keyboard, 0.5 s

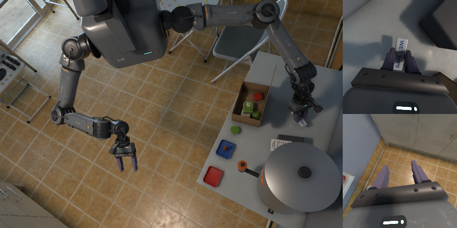R -446 1060 256, 0 67 -74, -100 0 -1, 60. L 391 1154 484, 11 95 -29, -94 0 -35, 29. Base. Camera 1217, -19 88 43, 98 22 0

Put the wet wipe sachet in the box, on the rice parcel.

L> d1 r9 x4
